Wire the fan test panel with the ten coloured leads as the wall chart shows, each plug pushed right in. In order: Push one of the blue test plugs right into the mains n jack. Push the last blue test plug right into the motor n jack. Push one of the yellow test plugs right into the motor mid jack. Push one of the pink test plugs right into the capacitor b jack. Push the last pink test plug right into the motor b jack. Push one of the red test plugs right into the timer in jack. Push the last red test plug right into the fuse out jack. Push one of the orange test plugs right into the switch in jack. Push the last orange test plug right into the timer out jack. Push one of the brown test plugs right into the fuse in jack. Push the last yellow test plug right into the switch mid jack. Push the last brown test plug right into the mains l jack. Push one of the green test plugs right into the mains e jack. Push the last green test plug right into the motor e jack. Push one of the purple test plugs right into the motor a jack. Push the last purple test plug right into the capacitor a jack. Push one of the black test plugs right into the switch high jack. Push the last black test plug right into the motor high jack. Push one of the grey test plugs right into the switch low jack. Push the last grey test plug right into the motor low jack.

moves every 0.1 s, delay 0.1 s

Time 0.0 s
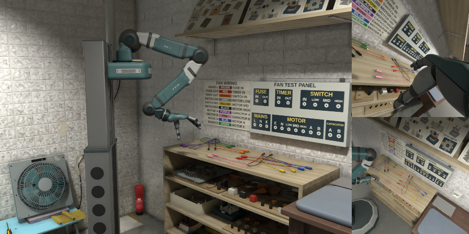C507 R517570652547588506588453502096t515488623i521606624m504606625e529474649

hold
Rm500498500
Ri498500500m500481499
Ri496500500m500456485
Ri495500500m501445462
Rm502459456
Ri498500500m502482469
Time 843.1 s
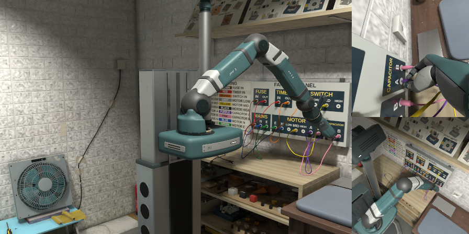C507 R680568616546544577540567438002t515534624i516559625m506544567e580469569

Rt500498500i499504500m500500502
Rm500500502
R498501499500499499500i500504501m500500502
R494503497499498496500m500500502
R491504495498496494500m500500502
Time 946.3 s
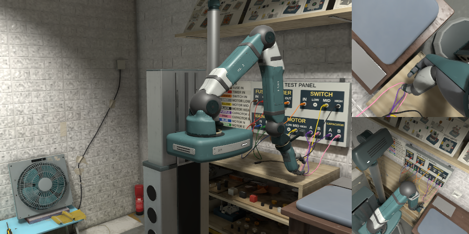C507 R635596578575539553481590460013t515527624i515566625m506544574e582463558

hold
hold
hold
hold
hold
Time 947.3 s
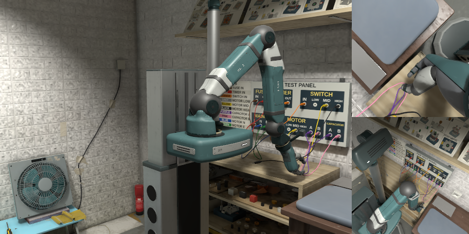C507 R635596578575539553481590460013t515527624i515566625m506544574e582463558

hold
hold
hold
hold
hold
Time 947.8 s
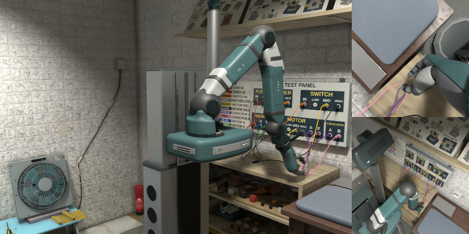C507 R635596578575539553481590460013t515527624i515566625m506544574e582463558

hold
hold
hold
hold
hold
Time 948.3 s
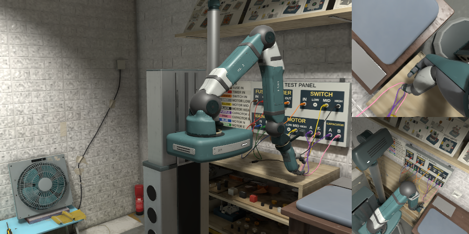C507 R635596578575539553481590460013t515527624i515566625m506544574e582463558

hold
hold
hold
hold
hold
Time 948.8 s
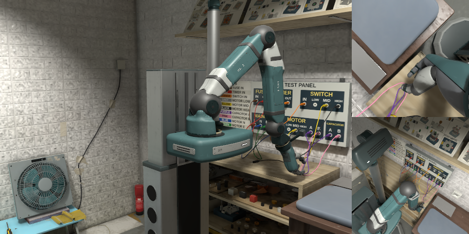C507 R635596578575539553481590460013t515527624i515566625m506544574e582463558

hold
hold
hold
hold
hold
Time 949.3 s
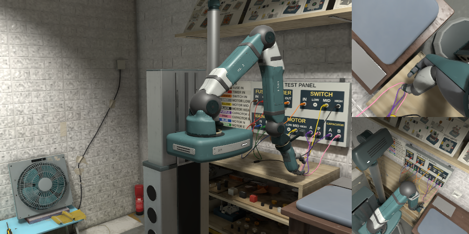C507 R635596578575539553481590460013t515527624i515566625m506544574e582463558

hold
hold
hold
hold
hold
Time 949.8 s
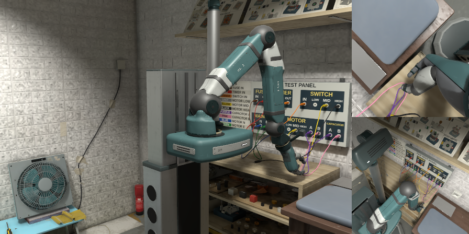C507 R635596578575539553481590460013t515527624i515566625m506544574e582463558

hold
hold
hold
hold
hold
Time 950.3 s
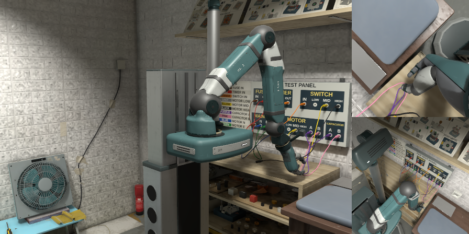C507 R635596578575539553481590460013t515527624i515566625m506544574e582463558

hold
hold
hold
hold
hold
